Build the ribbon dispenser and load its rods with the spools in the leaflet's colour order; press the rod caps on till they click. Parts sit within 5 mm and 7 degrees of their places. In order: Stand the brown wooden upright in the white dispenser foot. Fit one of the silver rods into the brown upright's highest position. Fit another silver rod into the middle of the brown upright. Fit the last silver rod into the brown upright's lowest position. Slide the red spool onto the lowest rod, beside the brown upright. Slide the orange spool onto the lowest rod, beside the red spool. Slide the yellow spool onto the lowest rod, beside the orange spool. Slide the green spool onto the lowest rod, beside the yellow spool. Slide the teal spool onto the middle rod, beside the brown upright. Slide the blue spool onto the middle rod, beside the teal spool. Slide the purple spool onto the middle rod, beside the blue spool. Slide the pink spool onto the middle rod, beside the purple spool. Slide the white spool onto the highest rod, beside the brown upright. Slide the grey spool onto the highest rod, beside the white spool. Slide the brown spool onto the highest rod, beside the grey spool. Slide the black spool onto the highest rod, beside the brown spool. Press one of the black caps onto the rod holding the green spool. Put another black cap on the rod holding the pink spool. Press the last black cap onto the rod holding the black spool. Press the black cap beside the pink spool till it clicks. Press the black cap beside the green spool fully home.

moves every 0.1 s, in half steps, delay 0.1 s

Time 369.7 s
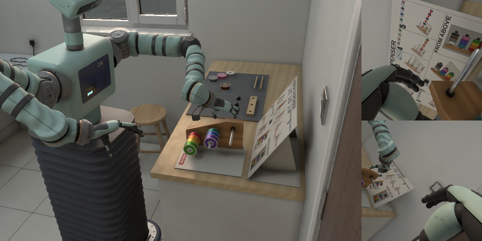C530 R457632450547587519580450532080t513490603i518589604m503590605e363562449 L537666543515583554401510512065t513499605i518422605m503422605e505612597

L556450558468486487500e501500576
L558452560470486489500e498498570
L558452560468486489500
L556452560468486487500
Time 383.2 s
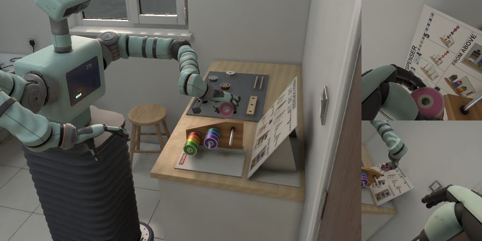C530 R448632446546587519580450532080t513490603i518589604m503590605e354562445 L536657535522586546403523505050t512493605i518431605m503430605e495615591

L444556448530512505500
L444558446530514505500
L446558448530512507500
L453548458526510505500
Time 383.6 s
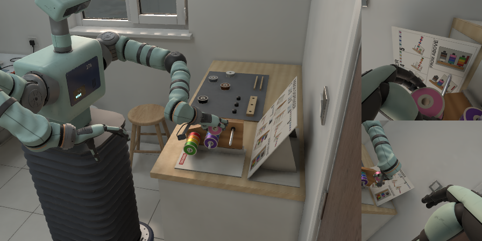C530 R448632446546587519580450532080t513490603i518589604m503590605e354562445 L524671523525573563403516519050t512493605i518431605m503430605e489623573

L463536469518508503500
L479518483508506502500
L492504498
hold
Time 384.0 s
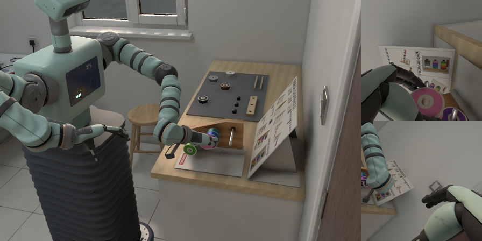C530 R447632446546586519580450532080t513490603i518589604m503590605e354562445 L517679515526564572404510526050t512493605i518431605m503430605e481629562

hold
hold
hold
L498496504
